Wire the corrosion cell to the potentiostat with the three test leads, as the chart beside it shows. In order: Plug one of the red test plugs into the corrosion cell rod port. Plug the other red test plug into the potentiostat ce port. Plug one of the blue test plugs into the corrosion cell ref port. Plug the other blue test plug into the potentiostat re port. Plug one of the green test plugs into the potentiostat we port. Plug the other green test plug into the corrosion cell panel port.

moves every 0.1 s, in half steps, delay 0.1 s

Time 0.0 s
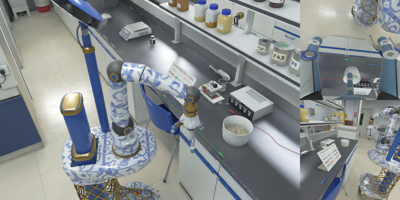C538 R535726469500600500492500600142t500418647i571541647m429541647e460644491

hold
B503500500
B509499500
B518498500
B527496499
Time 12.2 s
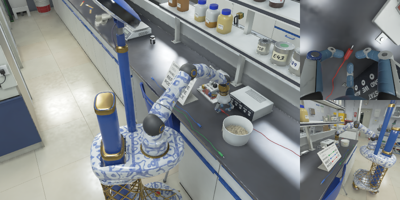C538 R611790589510599506584488552032t500475634i520512633m480512633e543689552

R500464500
R500480500t500501499
hold
hold
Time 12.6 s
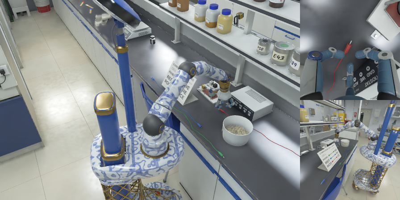C538 R611784589511599506584488552030t500477633i520512633m480512633e541685550

hold
R504490491
R510480483501498503500
R516480475507488508500
R517488473514478513500
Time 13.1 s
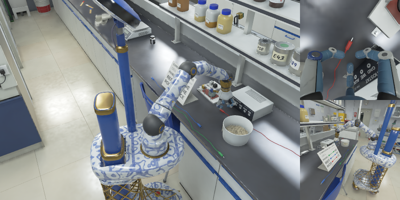C538 R612782587509599507584488553030t500477632i520512633m480512633e542684549

R516494475522468519500
R515496478529460522500
R516496479536458523500
R516496481538458522500
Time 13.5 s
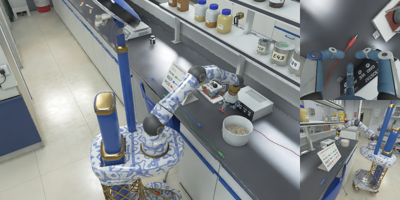C538 R615780582492597524570488571030t500477632i520512633m480512633e552684538

R513498482535462519500e557546449
R510502483533468515500
R508508488528476511500
R503512493523482508500
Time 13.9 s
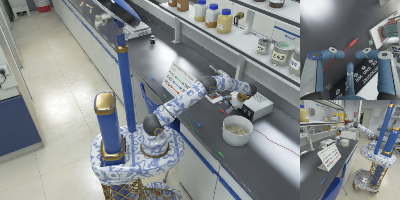C538 R617780579472586542552477582030t500477632i520512633m480512633e564693526

R497516501514490504500
R495516506
R496512505
hold
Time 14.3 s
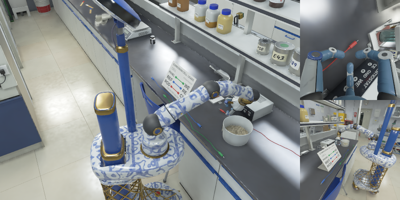C538 R616783580467582547547471583030t500477632i520512633m480512633e568698523

R500500500
hold
R499500502
R495510506500498500500
R490522513
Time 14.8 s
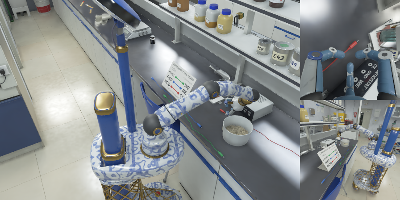C538 R616784580467582547547471583030t500477632i520512633m480512633e568698523

R486532520500496500500
R483536523
R486534520500498500500
R488526516
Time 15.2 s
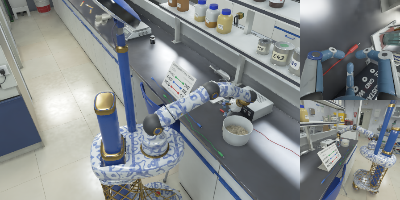C538 R614790583466582546546471584030t500477632i520512633m480512633e569702525

R490518511
R495512506t500502500i497498500m503498500
R496510503t500504501i495497500m504497500
R498512504t500504501m504497500
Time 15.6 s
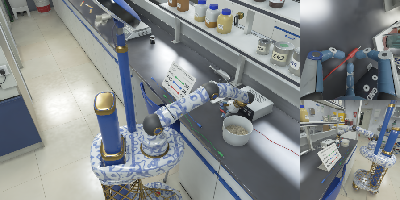C538 R612793586466582546545472585029t500478632i519511633m480512633e569704527

Rt500504501i495497500m504497500
Rt500504501i495497500m504497500
Ri495497500m504497500
Rt500504501i495497500m504497500
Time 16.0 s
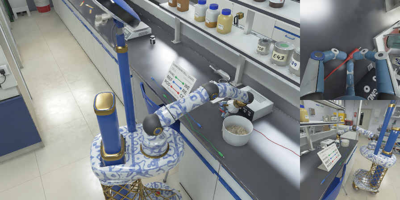C538 R612794586466582545545472585017t500483632i514508633m486509633e569704527

R499508502t500504500i499500499m504497500
Rt500504500m504497500
Rt500505500m504497500
Rt500504500i500500501m500499500
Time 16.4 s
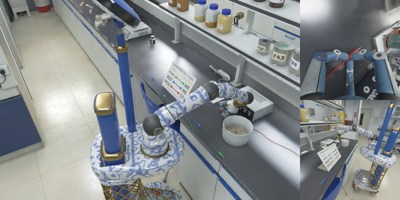C538 R612794586466582546545472585009t500488632i512507632m490506633e569704527

Rt500501499i497499499m503498498
Rt500503497i494497497m506496495
R500502500m506496496
R500494500t500503498
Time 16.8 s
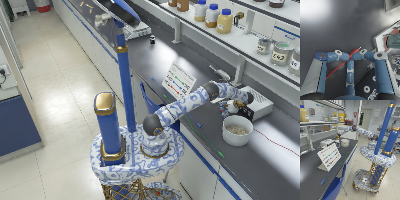C538 R612794586466582546545471584008t500489632i513507632m491506633e569704527

R500482500
R500468500i497498499
R498458499t500504497m506495495
R498458499t500505497i498498499m507495495
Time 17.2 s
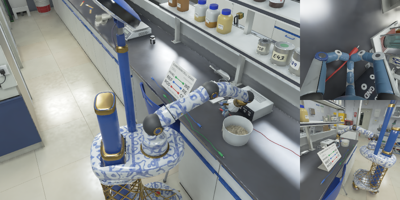C538 R612791586466582546545471584004t500489632i508505630m492506633e568702527

R500472500i497498498m507494494
Rt500506497i496498498m508494494
hold
Rt500507496i495498498m509493493
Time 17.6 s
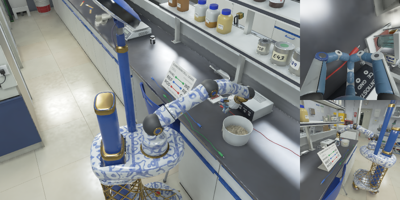C538 R612785586466582546545471584002t500490632i507503629m493506633e567698526

Rt500508495i495497497m510492492
R500496500i494497496m511491491
R498482504499498497500t500509494i493496495m512491490
R498468510500498491500
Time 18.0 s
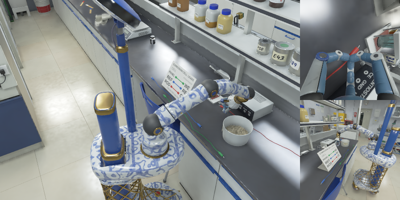C538 R612785586466582546545471584001t500491633i506503629m493506633e567698526

R494458522500494480500
R490452535499490469500
R486450544498486457500
R484448548495482449500t500510494i492496495m513490489
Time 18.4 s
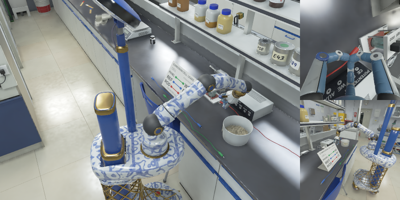C538 R611777591475586544537466586001t500491633i506503629m493506633e561689528

R484450548492482446500t500511492i491495493m514489487e423430532
R485454546489480444500t500512491i489494491m516488485e420440535
R486456544487480443500t500513490m517488484e419452537
R487458542482480445500
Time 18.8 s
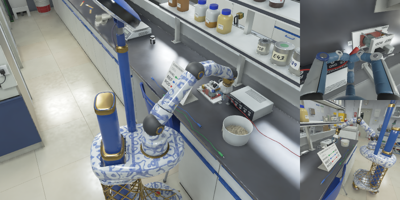C538 R609767600504592538510462592001t500491633i506503630m493506634e546675534

R486458544477480445500
R486460544474480446500
R486460544474480448500
R486458544471482449500
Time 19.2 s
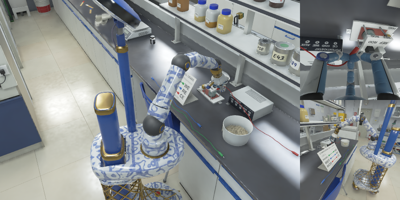C538 R607758609535590527483477596000t500491633i506503630m493507634e530669543

R487456547466484449500
R485456551466486451500
R486458549468490456500
R488460545470492464500
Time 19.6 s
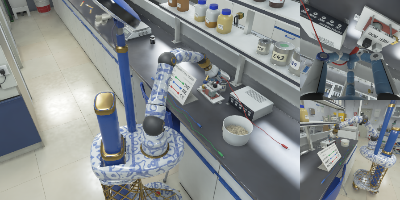C538 R606749618561578515467508594000t500491633i506503630m493507634e513672555

R490480540477494474500
R493504534484498482500
R495518520492500489500
R499520506t500510494i492496495m513490489
